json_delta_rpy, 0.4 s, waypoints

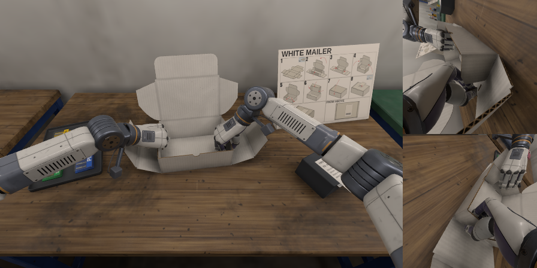R 567 -91 18, 2 -10 -99, -21 97 -10, 0, tips 13 38 123, 21 49 125, 3 49 125, -12 48 122, -28 49 110. L 594 151 39, 64 7 -77, -5 100 5, 0, tips 13 -38 124, 21 -50 125, 6 -50 124, -13 -49 121, -27 -49 109. Base. Head 0 45. Camera 128 0 546, 71 0 -70, 0 -100 0

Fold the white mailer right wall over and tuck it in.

{"right": {"position": {"x": 1.0, "y": -2.4, "z": -10.5}, "rotation": {"roll": -0.4, "pitch": 0.0, "yaw": 0.1}, "thumb": {"thumb_x": 7.2, "thumb_y": 38.0, "thumb_z": -21.0}, "index": {"index_x": -2.5, "index_y": -22.9, "index_z": -12.5}, "middle": {"middle_x": 1.9, "middle_y": -10.7, "middle_z": -6.7}, "ring": {"ring_x": 0.5, "ring_y": -4.3, "ring_z": -2.3}, "little": {"little_x": 0.1, "little_y": 0.0, "little_z": 0.0}}, "left": {"position": {"x": -8.0, "y": -3.2, "z": -23.9}, "rotation": {"roll": 4.8, "pitch": -7.9, "yaw": 0.1}, "thumb": {"thumb_x": 8.6, "thumb_y": -38.5, "thumb_z": -22.1}, "index": {"index_x": -2.2, "index_y": 20.9, "index_z": -11.0}, "middle": {"middle_x": -0.4, "middle_y": 9.0, "middle_z": -4.2}, "ring": {"ring_x": 1.3, "ring_y": 6.4, "ring_z": -2.8}}}
